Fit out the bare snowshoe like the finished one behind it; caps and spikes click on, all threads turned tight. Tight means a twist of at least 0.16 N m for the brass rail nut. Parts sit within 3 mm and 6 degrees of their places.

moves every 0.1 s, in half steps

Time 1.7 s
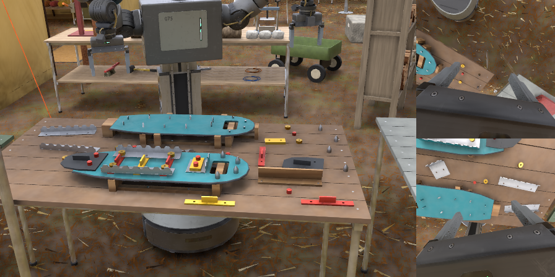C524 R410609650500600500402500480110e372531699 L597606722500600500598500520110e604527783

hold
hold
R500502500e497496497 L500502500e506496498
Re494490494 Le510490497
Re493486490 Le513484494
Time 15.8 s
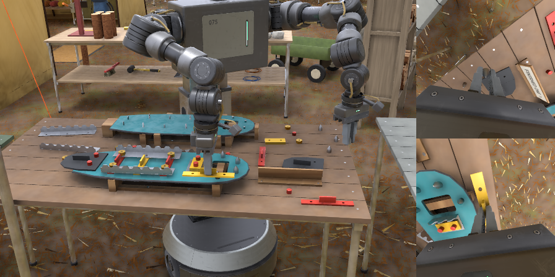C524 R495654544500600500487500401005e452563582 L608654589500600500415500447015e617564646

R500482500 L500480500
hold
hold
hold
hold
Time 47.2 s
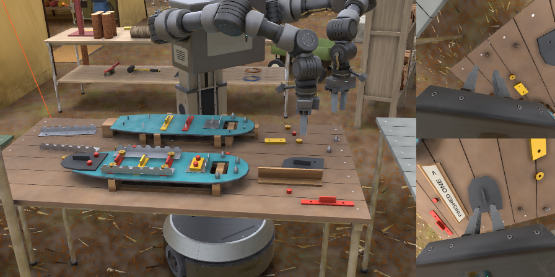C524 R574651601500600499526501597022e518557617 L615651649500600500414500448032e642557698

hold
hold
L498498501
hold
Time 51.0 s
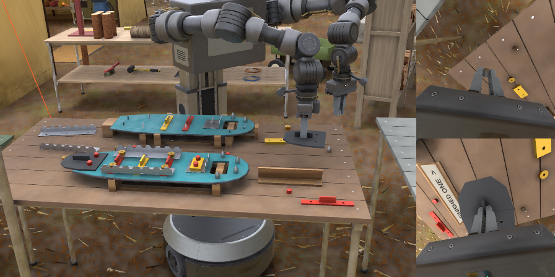C524 R574653599500600500527500596005e517562615 L616653647500600500414500448014e641559696

L500496500
hold
hold
B500500499
B498500495
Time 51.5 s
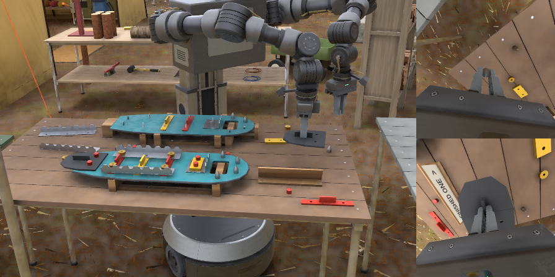C524 R574653599500600500527500596005e517562615 L615653647500600500414500448014e641558696

B495500486
B490500475
L496498499 B486500466
B483500459
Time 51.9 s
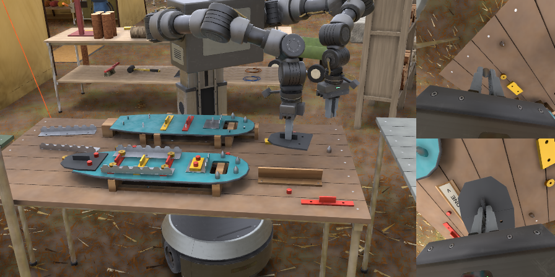C524 R558653596500600500536500593005e506562618 L604653640500600500410500457014e636558688

R496496501 L496498499 B480501453
R498498501 B477501444
B475501439
B473501433
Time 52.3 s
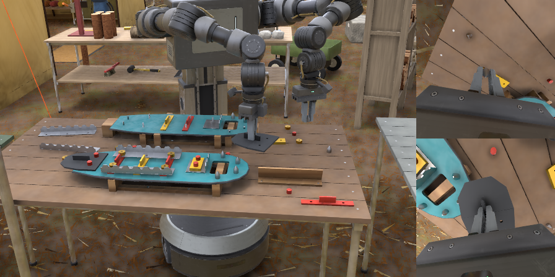C524 R527653598500600500553500585005e481562628 L580653632500600500403500474014e621559674

B472501429
R499498503 L499498503 B471502425
B471502424
L498498501 B471502425
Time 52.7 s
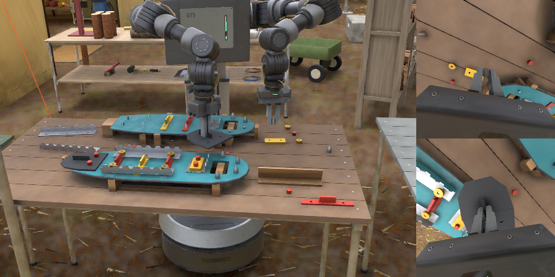C524 R488653608500600500571500570005e451562647 L548653628500600500400500498014e599558660

B471502426
B473501429
B475501434
B477501438
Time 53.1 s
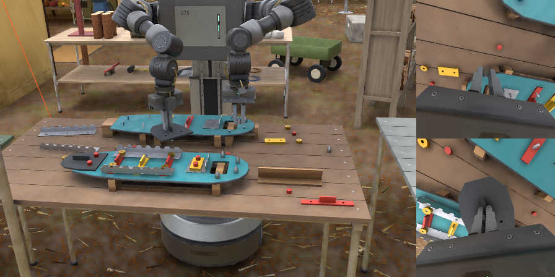C524 R460653623500600500583500555005e428562672 L523653631500600500401500517014e575558651

B479501444
L502500499 B482501452
R502500499 B485500460
B489500469
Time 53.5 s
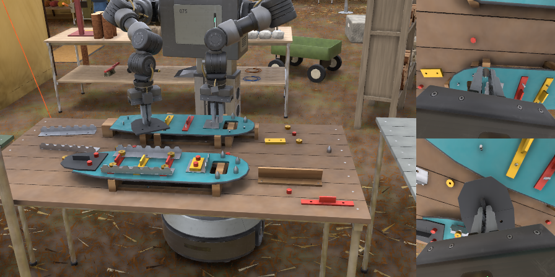C524 R439653639500600500591500541005e416562691 L502653637500600500405500533014e558558649

R504500499 L504502499 B493500479
R503500497 L504502499 B496500487
R503500497 L504502499
hold
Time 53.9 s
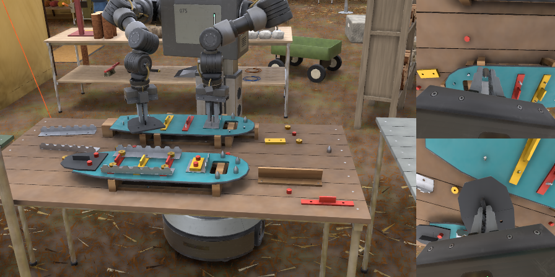C524 R436653642500600500592500539005e414562696 L500653639500600500406500535014e554558649

hold
hold
hold
hold
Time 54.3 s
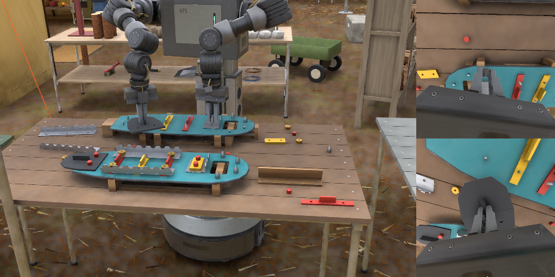C524 R436653642500600500592500538005e414562696 L499653638500600500406500535014e554558649

hold
hold
R493498511500494500500 L511498507500496500500
R482498523500484500500 L526496515500492500500
R461496544500468500500 L547494529500488500500
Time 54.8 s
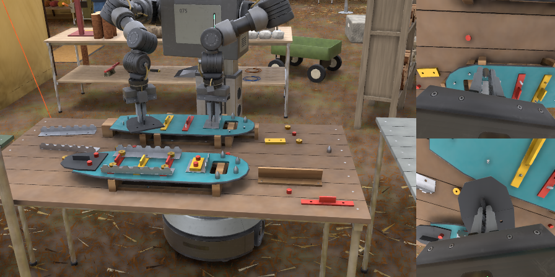C524 R434653643500600500591500542005e411561697 L501653639500600500406500533014e556558649

R447496565500454500500 L561494539500484500500
R431494585500440500500 L560500538500484500500
R421492594502432499500 L550506530500486500500
R416494598502428499500 L531512519
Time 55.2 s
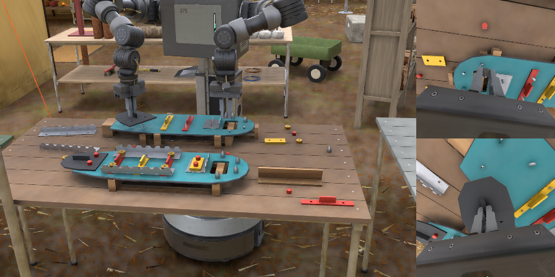C524 R422652659499600500568501574005e392553705 L513653646500600500403500523014e568559650

R419496595502430499500 L513514508500496500500
R427498586502438499500e412484561
R438498574502446499500e425496555 L500506500
R452506559502458499500
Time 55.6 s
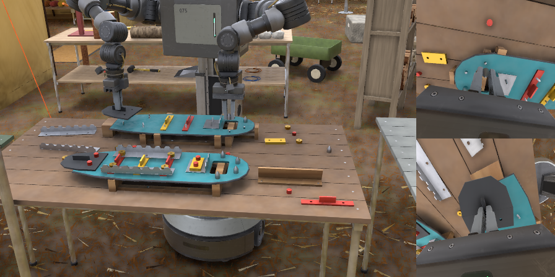C524 R407652676500600500530500595005e375549718 L514655647500600500402500521014e570560650

R464512545500468500500
R479514526500482500500
R492512509500492500500e487518506
R498510501e492522501
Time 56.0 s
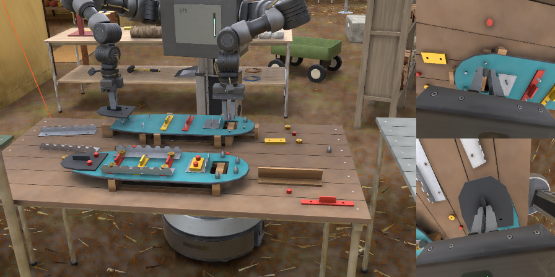C524 R402654682500600500515500599005e369551722 L514655647500600500402500521014e570560650

Re492520501
hold
hold
R501500502
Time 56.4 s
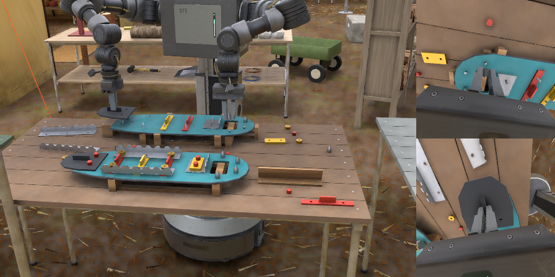C524 R402655682500600500515500599005e368553722 L514655647500600500402500521014e570560650

hold
hold
hold
R501508502 L501510502
R503518501 L501522502
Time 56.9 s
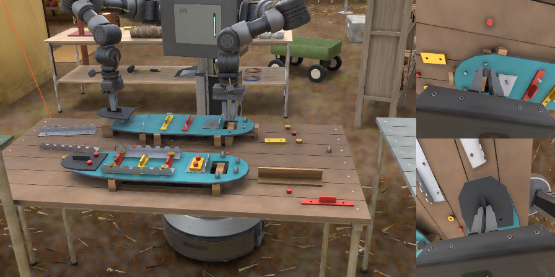C524 R402656682500600500515500599005e368554722 L515656648500600500402500521014e570561650

R503528501 L501536502
R502530499 L501544502
R502530499 L501544504
R500526500 L501536502499500498500
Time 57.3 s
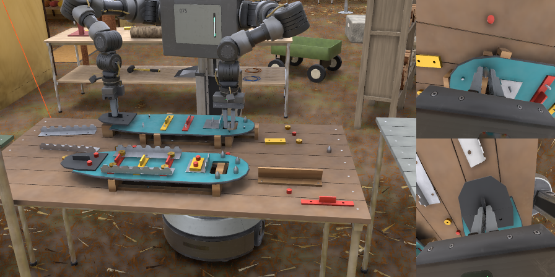C524 R402662682500600500515500599005e368558721 L515665648500600500402500521014e569566649

R500522500 L501526502e491512497
R500516500 L500520500e493508498
R500510500 L500512500e496506499
R500508500501500502517 L500508500502500499510e497504499
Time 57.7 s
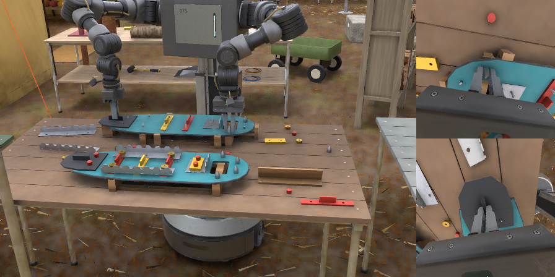C524 R403664682501600500515500599005e367561720 L515668648500600499402501522014e567569648

hold
hold
hold
hold
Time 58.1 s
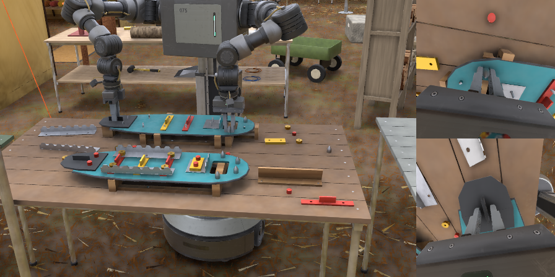C524 R403665682500600500515500599022e368561720 L515668648501600500402501522014e567568648

hold
hold
hold
L500496500
L500480500
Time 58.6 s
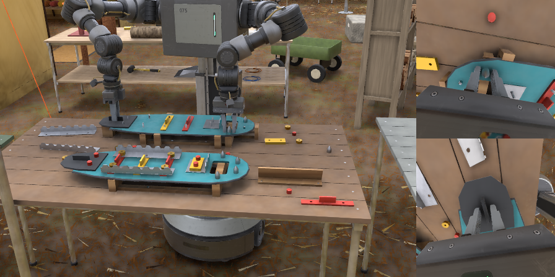C524 R403665682500600500515500599022e368561719 L515668648501600500402501522025e567569648

L499462498
L499460498
L500468500500500500475
L500482500
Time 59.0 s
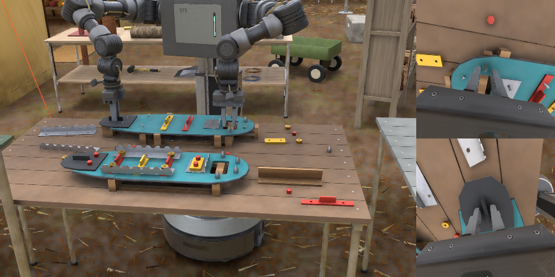C524 R403665682500600500515500599022e368561719 L515661648500600500402500521025e568564649

hold
hold
L500502500
L500508500
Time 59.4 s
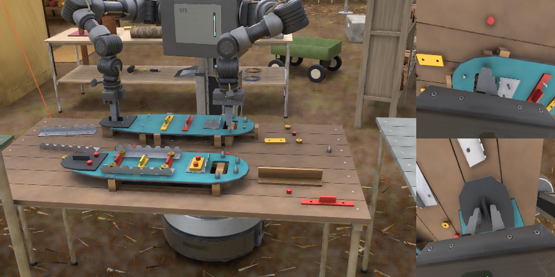C524 R403665682500600500515500599022e368561719 L515661647501600500402500521000e568564649

L500516500
L500518500
L500516500
R500500500 L500520500
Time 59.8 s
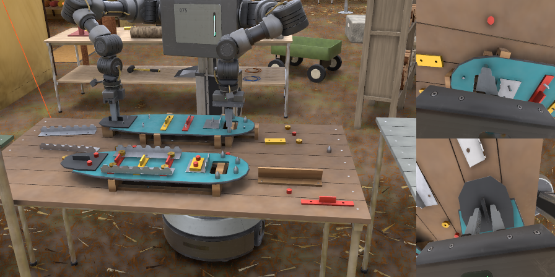C524 R403665683500600500515500599022e368561719 L515662647501600500402501521000e568565649

L500524500
L500528500
L500530500
hold
R499500496 L500528500
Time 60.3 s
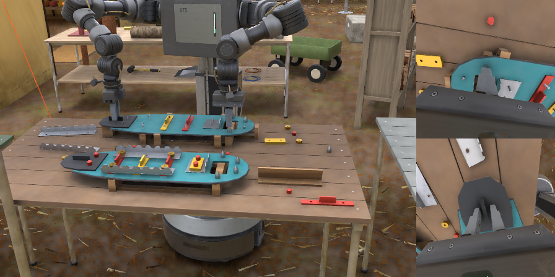C524 R403665683500600500515500599022e368561719 L515662647501600499402501521000e568565649

R499488496 L500516500
R497470499 L501498497503498501500
R491444511500502500500 L510464486501490502500
R479426534500506500497 L523432467500476500522
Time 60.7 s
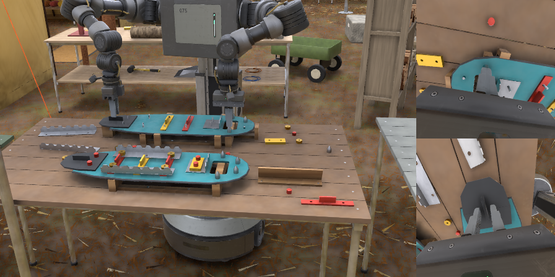C524 R402660683500600500515500599022e367557722 L515660646500600500402500519000e569564649

R458436572500510500500 L546432439500454500500e545456517
R440464601500514500500 L564458410500434500500
R431490614502516499500e421508607 L574486390500422500500
R430500610502518499500e420520618 L577498385500420500500
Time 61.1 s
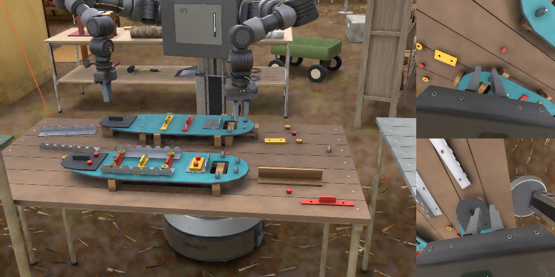C524 R391651701500600499524501597019e354552740 L526651630500600500402500479022e578559652

R429502613502518499500 L579502385499420498500
R428500617502518499500 L581500386497420499500
R430500617500516500500 L577498392497422499500
R431502614500516500500 L577500394497424499500
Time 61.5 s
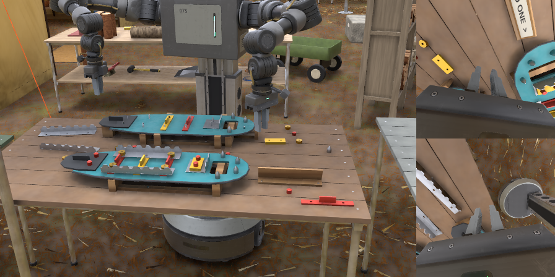C524 R378651724500600499535500594019e342557766 L542651608500600501428500431022e579563652

R439502599503516501500 L564502404499434498500
R450502581503512501500 L552504420499446498500
R465500555503508501500 L535502445497462499500
R478500536500506500500 L525502465497476499500
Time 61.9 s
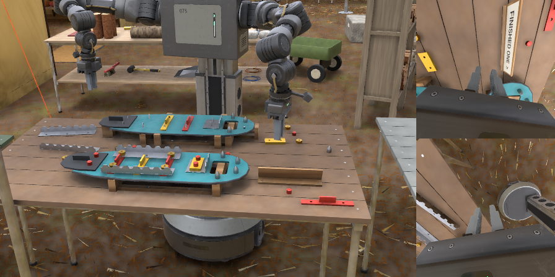C524 R367651740500600500543500590019e338564790 L553651592500600501460501408022e569567649

R489500518 L512500484497488499500
R496500508
L499500498500500500500
hold
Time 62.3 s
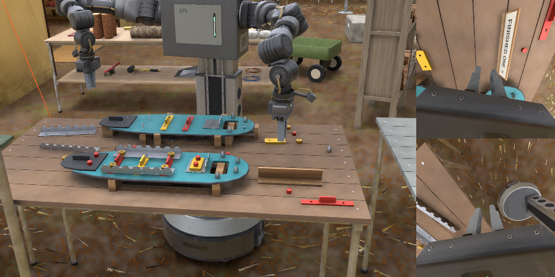C524 R366651743500600500545500590019e338565793 L554651590500600500465500406022e567568648

hold
hold
B503500501
B511500505
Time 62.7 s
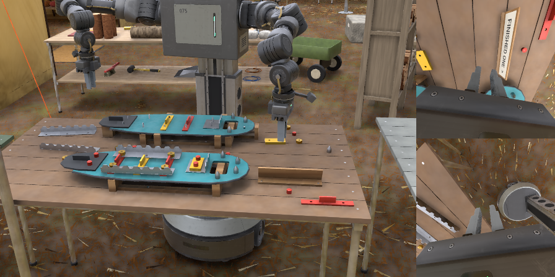C524 R366651743500600500544500590019e337565793 L554651589500600500465500407022e567568648

B523500512
L498506494 B536501518
B546501523
L503508495 B555501526
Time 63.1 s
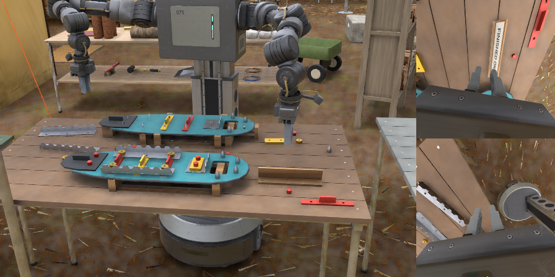C524 R363651723500600499540501592019e332565772 L559650580500600500469500405022e569568638

R501502496 B560502529
B564502532
B566502532
B564502530
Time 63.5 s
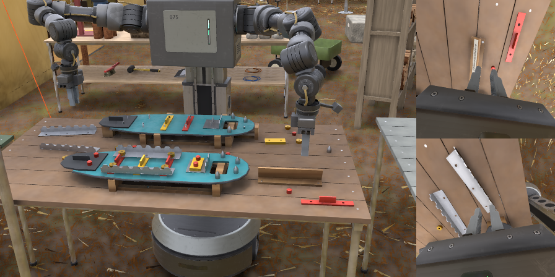C524 R361651686500600500532500595019e326565731 L569651560500600500478500403022e573568620

B561502530
L501498502 B555501526
B547501521
B536501518
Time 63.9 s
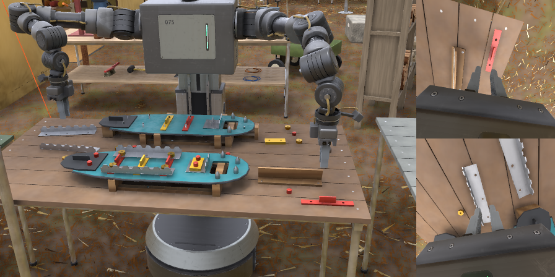C524 R361651652500600500524500597019e323565695 L578651543500600500486500401022e578568604

R500498506 L499496504 B524501513
B512500505
hold
hold
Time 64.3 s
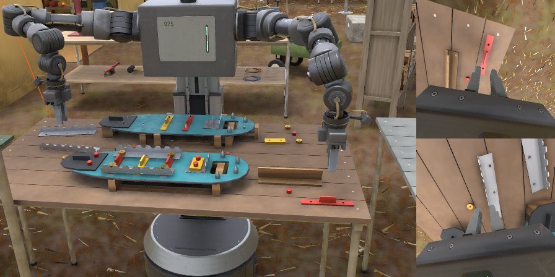C524 R362651643500600500522500598019e322565685 L581651539500600500488500401022e580568599

L499496503
hold
hold
hold
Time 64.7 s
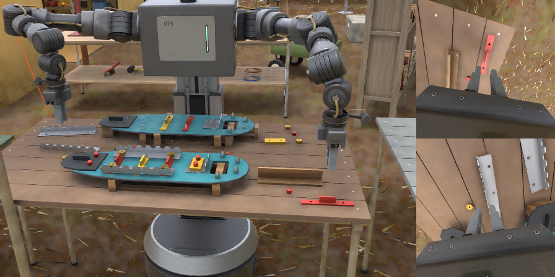C524 R362651643500600500522500598019e322565685 L581651539500600500488500401022e580568600

hold
hold
hold
hold
